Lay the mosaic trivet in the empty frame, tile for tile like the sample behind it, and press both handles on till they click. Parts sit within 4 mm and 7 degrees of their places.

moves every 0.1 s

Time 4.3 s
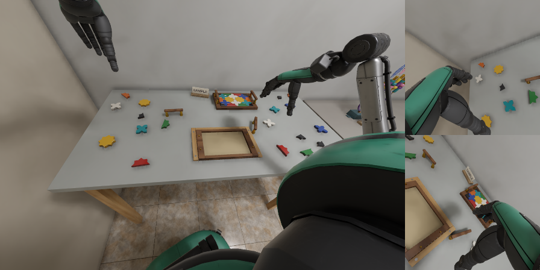C547 R570569348500600499452501587096t515488623i521606624m504606625r487607622l472604602e609576272 L442541348500600501548501412096t515512623i521394624m504394625r487393622l472396602e413518255 E471540

hold
Lm500502500
Li498500500m500519499r500511501l500502501
Li496500500m500544485r500542494l502524507
Li495500500m502556462r502564467l506554496
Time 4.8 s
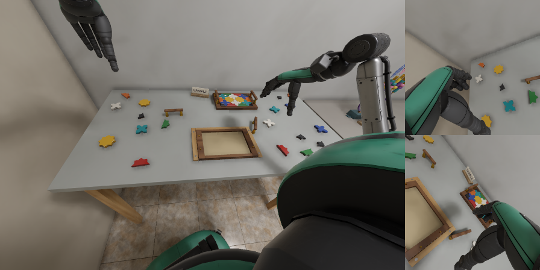C547 R570569348500600499452501587096t515488623i521606624m504606625r487607622l472604602e609576272 L442541348500600501548501412087t515512623i518395624m504427618r487421620l473410608e413518255 E471540

Lm502542456r503552448l507562468
Li498500500m502519468r502525456l504539454
Ll502512462
Lm500501494r500500495
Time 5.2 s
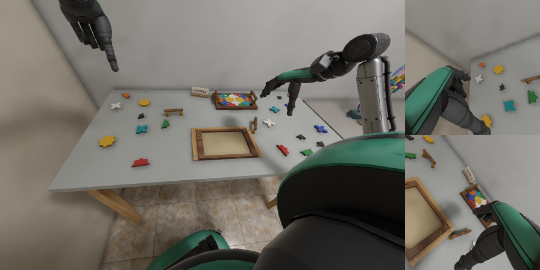C547 R570569348500600499452501587096t515488623i521606624m504606625r487607622l472604602e609576272 L442541348500600501548501412072t515512623i516395624m506457579r490461571l478461563e413518255 E471540

Lm500500495r500499495l501499494
Rm500498500 Lr500500498
Ri498500500m500481499r500489501l500498501 Lr500500498l500500499
Ri496500500m500456485r500458494l502476507 Lr500500498
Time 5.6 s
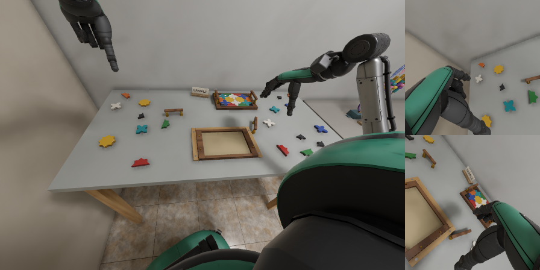C547 R570569348500600499452501587096t515488623i520606624m504595625r487600622l472603603e609576272 L442541348500600501548501412072t515512623i516395624m506457574r490460568l479461560e413518255 E471540

Ri495500500m502444462r502436467l506446496 Lr500500498
Rm502458456r503448447l507438468
Ri498500500m502481468r502475456l504461454 Lr500499499
Rl502488462
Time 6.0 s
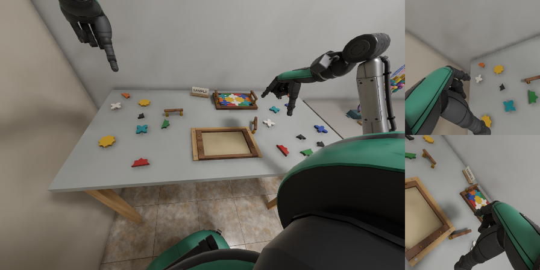C547 R570569348500600499452501587071t515488623i516604624m506544580r490539572l478538570e609576272 L442541348500600501548501412072t515512623i516395624m506457574r490460566l479461560e413518255 E471540

Rm500499494l500500484
Rm500500495r500501495l501500495
B502496498
B506486491
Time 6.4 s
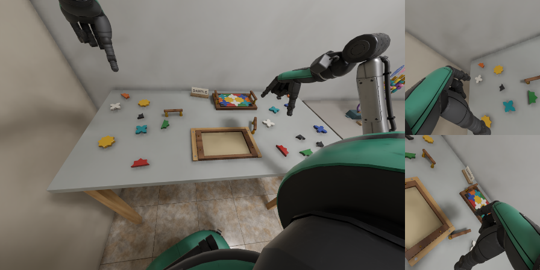C547 R571568348501600500452501587072t515488623i516605624m506544574r490540567l479538560e609576273 L442541349500600501548501412072t515512623i516395624m506457574r490460566l479461560e413518255 E471540

Rl500501499 B511473483
B516461475
R505504505 B519452470
B521446466
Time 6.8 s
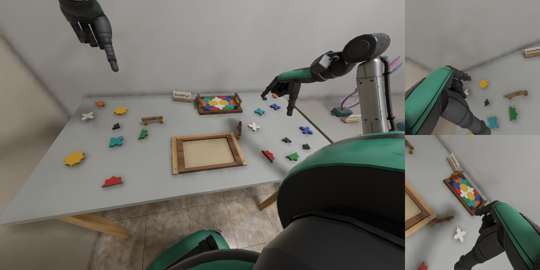C547 R571569348501600499452501588072t515488623i516605624m506544574r490540566l479539560e606576271 L442542349500600501548501412072t515512623i516395624m506457574r490460566l479461560e410518251 E471540

B522444465
L500498498 B521446466
B519452470
B515462475
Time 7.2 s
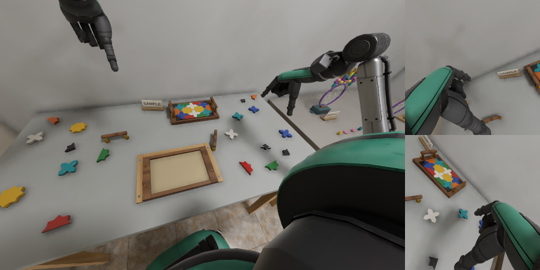C548 R570569348500600499452501587072t515488623i516605624m506544574r490540566l479539560e606576270 L442541348500600500548500412072t515512623i516395624m506457574r490460566l479461560e410518251 E471540

B511473482
B506486491
hold
hold
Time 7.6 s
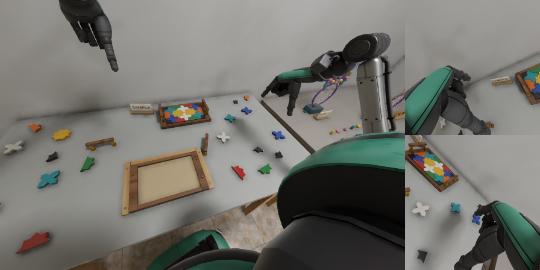C547 R570569348500600499452501587072t515488623i516605624m506544574r490540566l479539560e609576272 L442541348500600500548501412072t515512623i516395624m506457574r490460566l479461560e413518255 E471540

hold
hold
hold
hold
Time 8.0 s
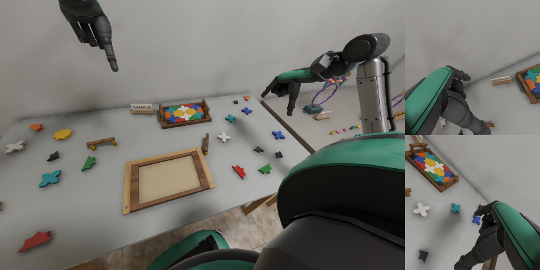C547 R570569348500600499452501587072t515488623i516605624m506544574r490540566l479539560e609576272 L442541348500600501548501412072t515512623i516395624m506457574r490460566l479461560e413518255 E471540

hold
hold
hold
hold
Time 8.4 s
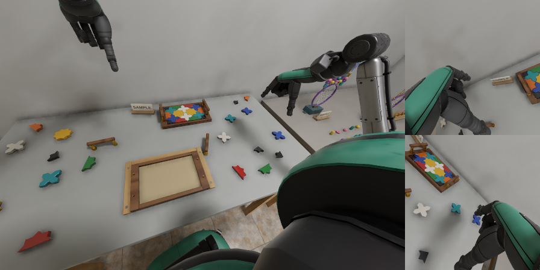C547 R570568348500600499452501587072t515488623i516605624m506544574r490540566l479539560e609576272 L442541348500600501548501412072t515512623i516395624m506457574r490460566l479461560e413518255 E471540

E508509
E524530
E541550
E545555
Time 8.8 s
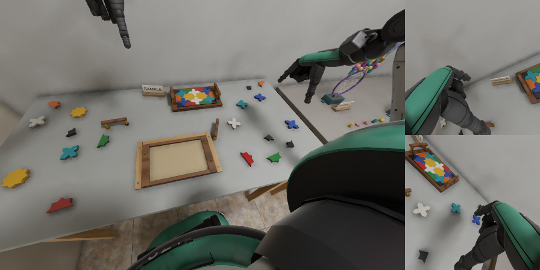C555 R583566341500600499461501592072t515488623i516605624m506544574r490540566l479539560e613573262 L455538355500600501538501408072t515512623i516395624m506457574r490460566l479461560e416515266 E477548

E533540
hold
hold
hold
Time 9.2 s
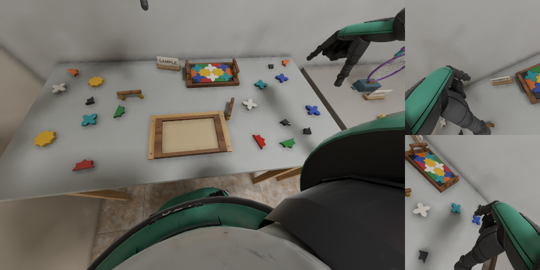C562 R592563335500600499469501595072t515488623i516605624m506544574r490540566l479539560e615571253 L466536360500600501530501405072t515512623i516395624m506457574r490460566l479461560e420513274 E482554

hold
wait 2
B501501499
B504508490
B511521474
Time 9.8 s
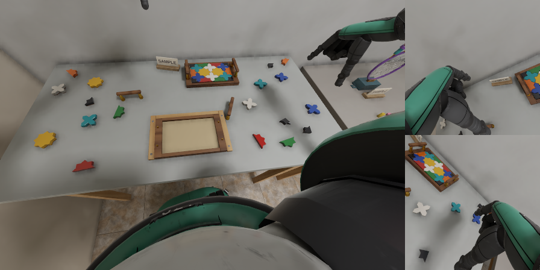C562 R592564335500600499469501595072t515488623i516605624m506544574r490540566l479539560e615571254 L466536360500600501530501405072t515512623i516395624m506457574r490460566l479461560e419513273 E482554

B519534459
B523542451
B523542450
B519535458
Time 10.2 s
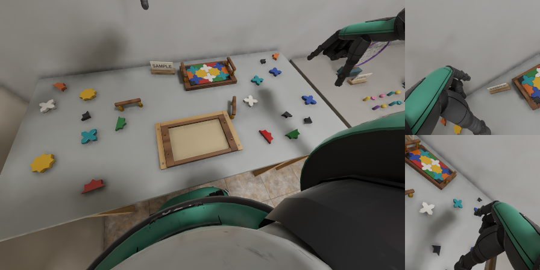C562 R593563335501600499469501595072t515488623i516605624m506544574r490540566l479539560e619571255 L467536360501600501530500405072t515512623i516395624m506457574r490460566l479461560e423513272 E482554

B512522472
hold
hold
hold
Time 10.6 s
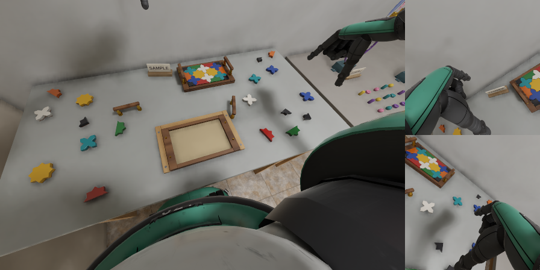C562 R592563335500600499469501595072t515488623i516605624m506544574r490540566l479539560e615571253 L466536360500600501530501405072t515512623i516395624m506457574r490460566l479461560e419513274 E482554

hold
hold
hold
hold
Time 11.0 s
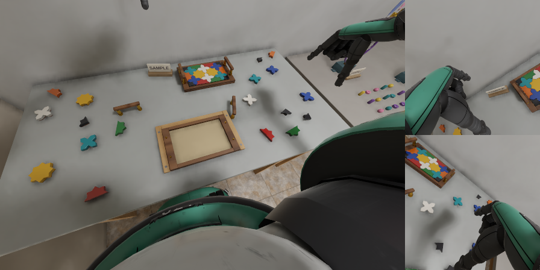C562 R592563335500600499469501595072t515488623i516605624m506544574r490540566l479539560e616571253 L466536360500600501530501405072t515512623i516395624m506457574r490460566l479461560e420513274 E482554

hold
hold
hold
E503496
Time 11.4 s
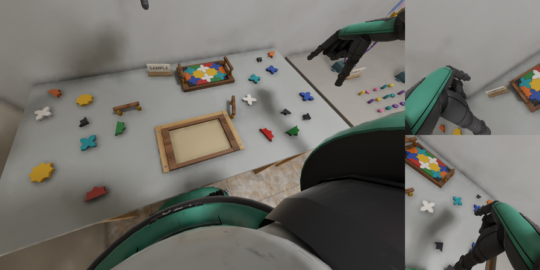C562 R592563335500600499469501595072t515488623i516605624m506544574r490540566l479539560e615571253 L467536360500600501530501405072t515512623i516395624m506457574r490460566l479461560e420513274 E482554

E513479
E527455
E536440
E532447
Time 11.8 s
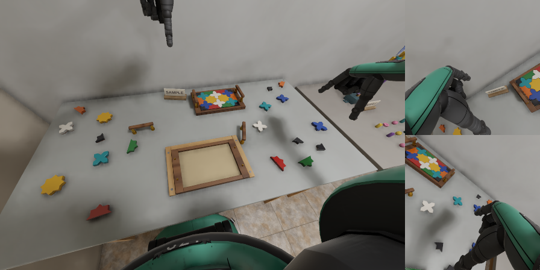C552 R603567322500600499480501598072t515488623i516605624m506544574r490540566l479539560e617575238 L481540361500600501520501402072t515512623i516395624m506457574r490460566l479461560e425517280 E488544

hold
hold
hold
hold
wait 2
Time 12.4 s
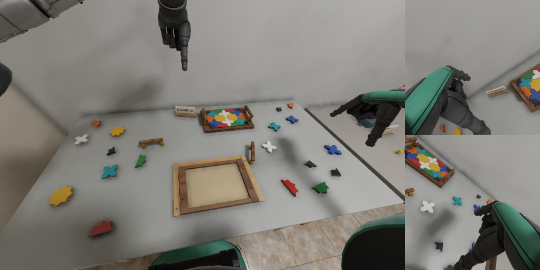C547 R608569317500600499484501599072t515488623i516605624m506544574r490540566l479539560e618576232 L487541361500600501515501401072t515512623i516395624m506457574r490460566l479461560e428518283 E491539

hold
R499504497500494500500t500505501i500495501 L510504497498500490500t500495501i500505501
R499510493500487500500t500511501i500489501 L522508494496499477500t500489501i500511501
R498517489500478500500t500511501i500489501 L531508491492498465500t500489501i500511501
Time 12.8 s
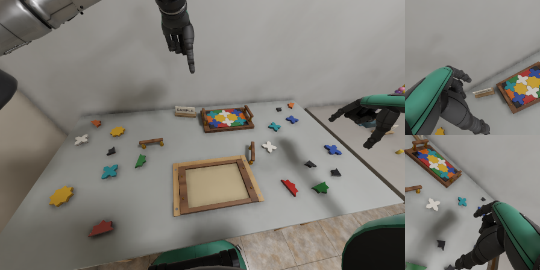C547 R608572315500600499471501596060t515495624i516597625m506544574r490540566l479539560e617578231 L495544359523597496515493401060t515505624i516403625m506457574r490460566l479461560e426522284 E491539

R498523485500471500500t500511500i499487496 L536503487489497456500t500489500i499513496
R497526483500467500500t500510495i499487488 L533494486486494452500t500490495i499513488
R497527482500466500500t500512487i500491490e500499484 L527485486483492452500t500488487i500509490
R497528482500465500500t500508490i500497492e504492483 L518476487481491452500t500492490i500503492
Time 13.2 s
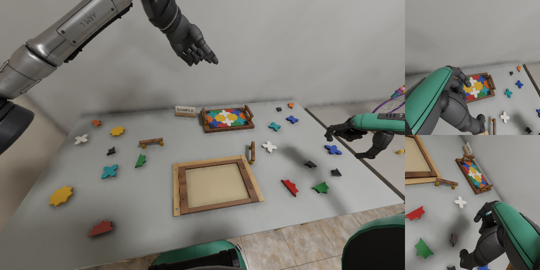C547 R606583307500600499429501570037t516510617i515582615m506544574r490540566l479539560e614581226 L510538353581557484508462408038t516490617i515418615m506457574r490459566l479461560e420537283 E491539

R498527482500464500500t499502495i500498495e507487486 L509470489480491453500t499498495i500502495
R498527482501464500500t500501497i500499498e509483488 L499465493478491454500t500499497i500501498
R497528482500464500500t500505497i501495499m500500499r500500499l500500499e511481490 L490463496476491455500t500495497i501505499m500500499r500500499l500500499
R497528483500465500500t500502496i500499499m501500500l501500500e512478494 L479462499474491456500t500498496i500501499m501500500r500500501l501500500
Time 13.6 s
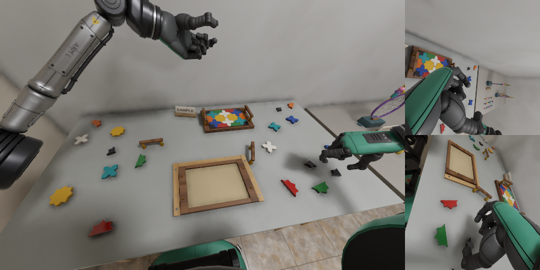C547 R605596299500600500403500524032t515514612i516579612m506544574r490540566l478539559e618574220 L509520350599488490485435426033t515486612i516421612m506457574r490460565l478461559e414553279 E491539

R497527483500465500500t500502500i500497499e513475497 L471463501473491456500t500498500i500503499r500501500
R497524483500466500500t500506501i500494498m500500497r500500497l500500498e511478501 L462465504473492456500t500494501i500506498m500500497r500500498l500500498
R497520484500468500500t500499498i500502499m499500500r500500501l500500501e510479504 L455469506473493457500t500501498i500498499m499500500r501500500l500500501
R498518488500475500500r500500501l500500501e509480504 L448475508472494458500r500500501l500500501
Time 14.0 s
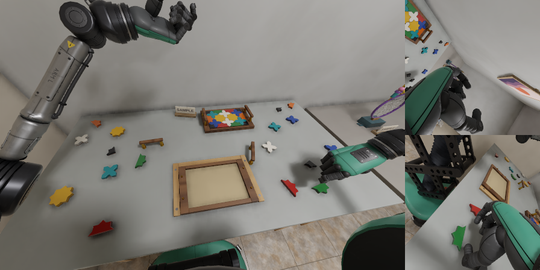C547 R604606292500600500403500475029t515516611i516577610m506543573r490540565l479539559e623565220 L491504353572433518447431450029t515484611i516423610m506457573r491460565l479461559e409565272 E491539

R499516492500483500500t500496498m500500502e506486503 L444481509472495458500t500504498m500500502
R500510496500492500500e502496502 L441487509473496458500
L440493508474496459500
L439500507475497460500
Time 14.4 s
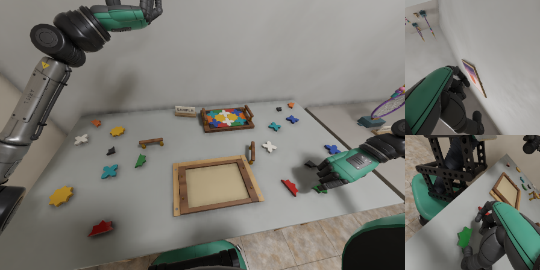C547 R604609290499600500406499465034t515513610i515581610m506544574r490540566l479539560e624561221 L463499358521418553414459469034t515487610i515419610m506457574r490460566l479461560e403572262 E491539

L439505506476497461500
L441512504476498461500
L442517501476498460500
L444524499476498459500
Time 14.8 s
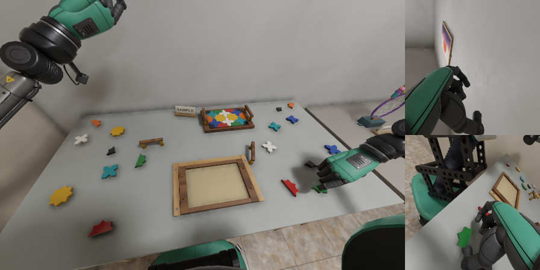C547 R604609290500600500406499465034t515513610i515581610m506544574r490540566l479539560e624561221 L435506361476444579404504474034t515487610i515419610m506457574r490460566l479461560e387564249 E491539

L446529496476497458500
L451536493476496457500
L455540489477495457500
L462544485477494457500
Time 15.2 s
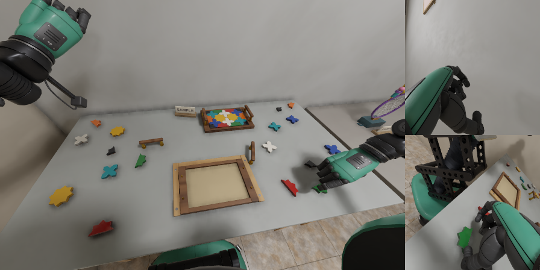C547 R604609290500600500406500465034t515513610i515581610m506544574r490540566l479539560e624561221 L413524357451499587424551459034t515487610i515419610m506457574r490460566l479461560e378556234 E491539

L468546480476493457500
L476548475476492458500
L484550470476490459500
L491549466476488462500
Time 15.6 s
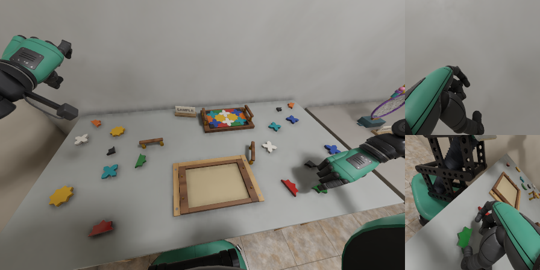C547 R604609290500600500406500465034t515513610i515581610m506544574r490540566l479539560e624561221 L404548345459557571470565430034t515487610i515419610m506457574r490460566l479461560e374548221 E491539

L497548463476487465500
L503545459476485468500
L507542456475484471500
L511539453475483475500
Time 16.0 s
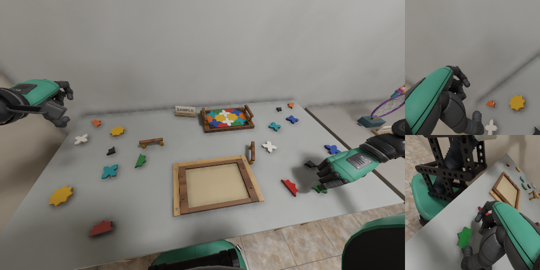C547 R604609290500600500406500465034t515513610i515581610m506544574r490540566l479539560e624561221 L406569325481591537515540409034t515487610i515419610m506457574r490460566l479461560e373539213 E491539

L513535450476482479500
L514531448476482483500
L512527452477483486500
L504519478485488492500
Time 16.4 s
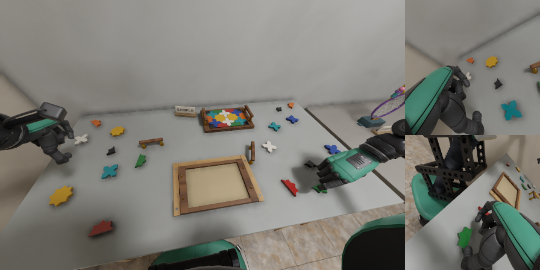C547 R604609290500600500406500465034t515513610i515581610m506544574r490540566l479539560e624561221 L412582303499600503545503411034t515487610i515419610m506457574r490460566l479461560e373534209 E491539

L493512509494493497500
R499500500 L483513533499494500500
L476517545500492500500e504539536
L473520551500490500500
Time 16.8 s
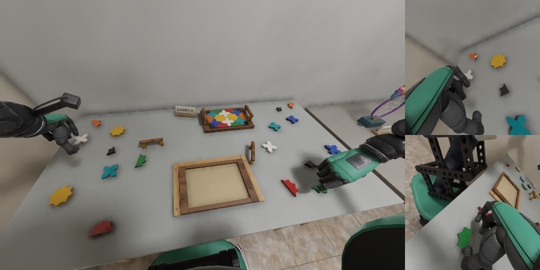C547 R604609290500600500406500465034t515513610i515581610m506544574r490540566l479539560e624561221 L404589317501600500555499416034t515487610i515419610m506457574r490460566l479461560e374547219 E491539

L472520554501490501500
L472521555501490501500
L472521555501489501500
L471521555501489501500
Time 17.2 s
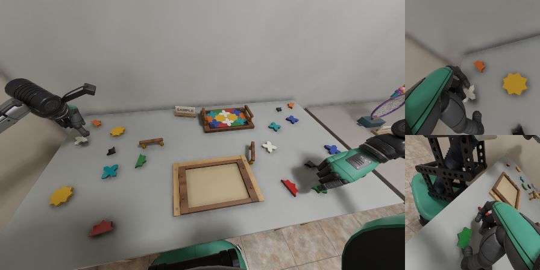C547 R604609290500600500406500465034t515513610i515581610m506544574r490540566l479539560e624561221 L392599340501600499568498426034t515487610i515419610m506457574r490460566l479461560e381561238 E491539

L471521554501490502500
L472516553502490502500e528503545
L474512549502490501500e529496544
L479511538502492501500
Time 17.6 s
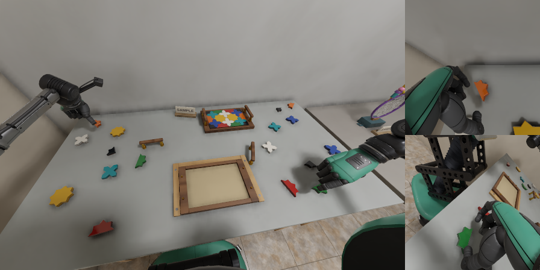C547 R604609290500600500406500465034t515513610i515581610m506544574r490540566l479539560e624561221 L380606361502600499578498437034t515487610i515419610m506457574r490460566l479461560e394563258 E491539

L486514526502495502500
L493508514
L497502505
L499498501501500501500
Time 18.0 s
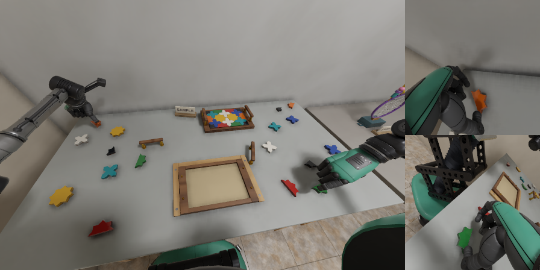C547 R604609290500600500406500465034t515513610i515581610m506544574r490540566l479539560e624561221 L378610366500600500580500439034t515487610i515419610m506457574r490460566l479461560e400563265 E491539

hold
R500501501 L500499501
R501507501500499499500
R501514502500498499500
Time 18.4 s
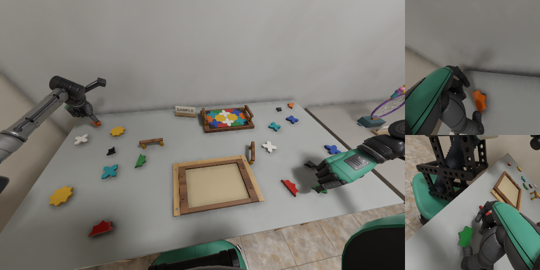C547 R604612291500600500407500464034t515513610i515581610m506544574r490540566l479539560e624561221 L378609366500600500580500440034t515487610i515419610m506457574r490460566l479461560e400563265 E491539

R501517501
R500515501
R500510500
R500505500501500500500t501503497i501497497
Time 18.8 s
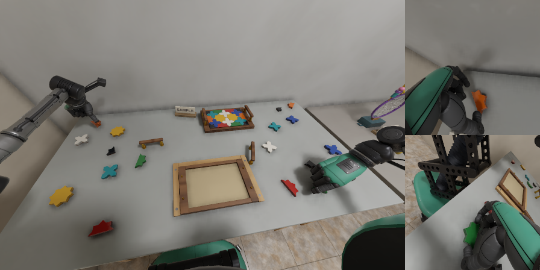C547 R604617291500600500407500463034t515513609i515580610m506544574r490540566l479539560e624561222 L378609366500600500580500440034t515487610i515419610m506457574r490460566l479461560e400563265 E491539

R500502500t501505497i501495498
R500501499t501505497i501495498
Rt500504499i500495500
R500500500t501505500i501495500
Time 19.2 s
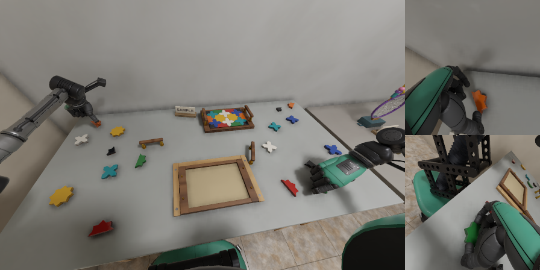C547 R604618291500600500407501463026t516518606i516575608m506544574r490540566l479539560e624562222 L378609366500600500580500440034t515487610i515419610m506457574r490460566l479461560e400563265 E491539

Rt500501500i500499500
Rt500503499i500497498m500500499r500500499l500500499
Rt500507498i501493497m500500497r500500497l500500497
R500499500t500509498i501491497l501500497
R500493500t501509498m500500497r500500497
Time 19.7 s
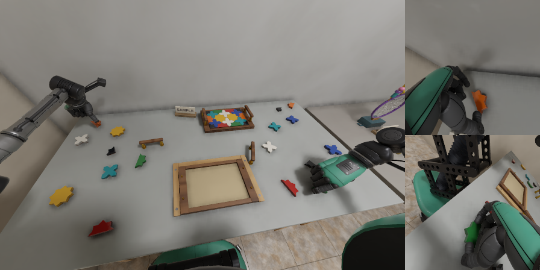C547 R604618291500600500407501463024t516519606i516574607m506544572r490540564l479539557e624562222 L378609366500600500580500440034t515487610i515419610m506457574r490460566l479461560e400563265 E491539

R498486500t501510498i501491498m500500497r500500497l501501498
R488480501500501500500m500500497l501500498
R475477503500502500500m500500497r500500497l500500498
R458478505500502500500m500500497r500500497l500500498e503494506
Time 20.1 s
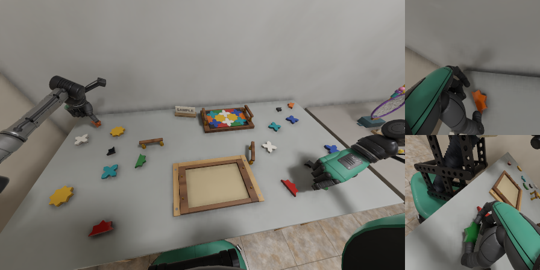C547 R599610292501600500406501465024t516520607i516574608m506544568r490540561l479540555e624562222 L378609366500600500580500440034t515487610i515419610m506457574r490460566l479461560e400563265 E491539

R444482508500503500500
R436487509500504500500m500500497r500501497l500501498
R432491510500504501500
R430496509500504501500e507474536
